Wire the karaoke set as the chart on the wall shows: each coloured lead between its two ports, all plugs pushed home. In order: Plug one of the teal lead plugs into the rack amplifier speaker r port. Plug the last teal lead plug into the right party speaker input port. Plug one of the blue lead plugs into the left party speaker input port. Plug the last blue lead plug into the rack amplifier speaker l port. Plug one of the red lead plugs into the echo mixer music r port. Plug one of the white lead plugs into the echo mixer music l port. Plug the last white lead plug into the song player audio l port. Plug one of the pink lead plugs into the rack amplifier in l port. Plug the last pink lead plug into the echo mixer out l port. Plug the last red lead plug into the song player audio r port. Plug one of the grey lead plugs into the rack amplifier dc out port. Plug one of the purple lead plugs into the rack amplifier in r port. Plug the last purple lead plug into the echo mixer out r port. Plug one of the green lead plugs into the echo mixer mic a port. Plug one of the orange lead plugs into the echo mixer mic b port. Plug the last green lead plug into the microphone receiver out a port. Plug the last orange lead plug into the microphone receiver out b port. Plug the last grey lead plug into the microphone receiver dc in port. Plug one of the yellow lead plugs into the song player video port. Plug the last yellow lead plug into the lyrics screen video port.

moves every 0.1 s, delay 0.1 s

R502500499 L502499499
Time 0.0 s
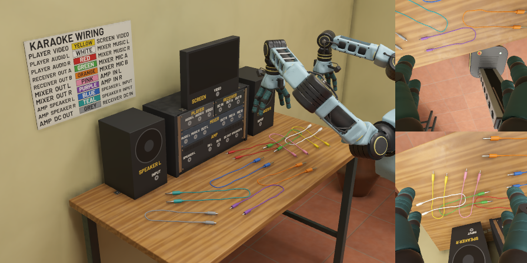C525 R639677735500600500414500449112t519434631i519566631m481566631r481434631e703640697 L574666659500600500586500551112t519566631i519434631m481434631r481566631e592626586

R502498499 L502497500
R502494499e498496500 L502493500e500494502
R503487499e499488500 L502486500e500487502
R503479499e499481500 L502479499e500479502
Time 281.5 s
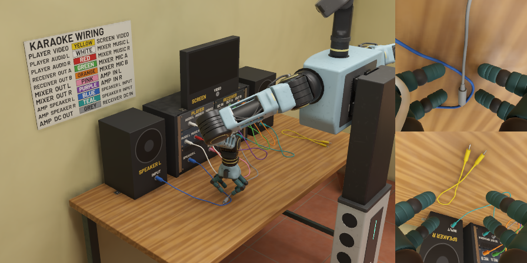C525 R663709771470595506478500402057t519463619i519536619m481537619r481463619e724626713 L535753649500600500591500459033t519525609i519476609m481475609r481525609e518655589

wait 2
R499499498 L500500500
hold
R499499498
hold
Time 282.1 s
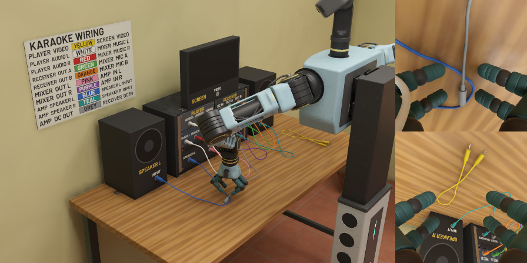C525 R663708771470595506478500402057t519463619i519536619m481537619r481463619e724626713 L535753650500600500591500459033t519525609i519476609m481475609r481525609e518655589

hold
L501501498t500495500i500505500m500505500r500495500
L501502497501501499500
L501503495t500495500i500505500m500505500r500495500
L500504495501502499500t500495500i500505500m500505500r500495500
L500505496t500499500i500501500m500501500r500499500
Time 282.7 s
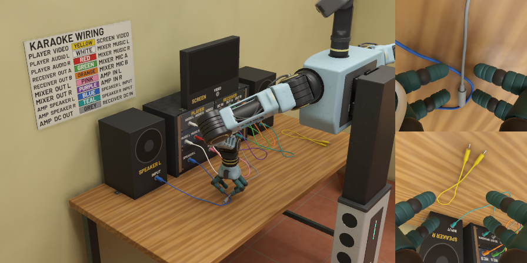C525 R662708771470595506478500402057t519463619i519536619m481537619r481463619e724626713 L535754649500600500591500459024t519520609i519480609m481480609r481520609e518655589

L500506497t500496497i500506496m500506497r500494496
L501507498t500498500i500503500m500503500r500497500
L501509499t500496498i500506497m500506497r500494497
L500510499t500493496i500510494m500510494r500490494
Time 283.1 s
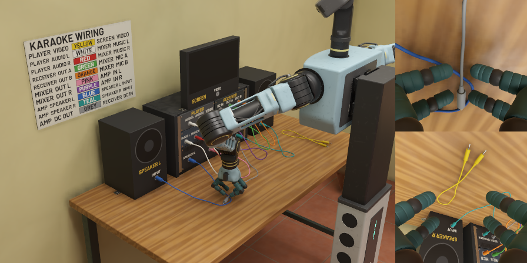C525 R662708771470595506478500402057t519463619i519536619m481537619r481463619e724626713 L535756648501600501591499458015t519516608i519485608m481485608r481515608e518656589

L500510499t500500501i500499501m500499501r500501501
L501509499
L500507499
L500505499
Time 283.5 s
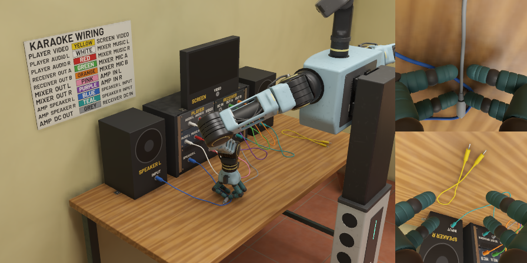C525 R662708771470595506478500402057t519463619i519536619m481537619r481463619e724626713 L535759648501600501591499458012t519515608i519486608m481486608r481512606e519657590

Lr500504504
Lm500498502r500505504
Lt500502501r500505505
Li500498502r500506506
R499499499 Lt500502502m500497503r500507506
Lr500507507
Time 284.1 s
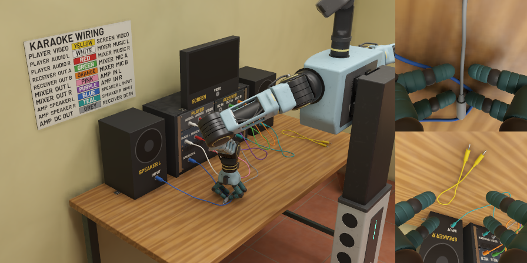C525 R663708770470595506478500402057t519463619i519536619m481537619r481463619e724626713 L535759648501600501591500458013t519515609i519485608m481486608r481513607e519657590

Lt500502502i500497502r500508507
L501505499501500500500t500496501i500504501m500503502r500499504
L501508499m500504501r500498503
L501509499t500495500r500497502
Lt500495500i500505500m500504501r500502502
Lt500496501i500504501m500504501
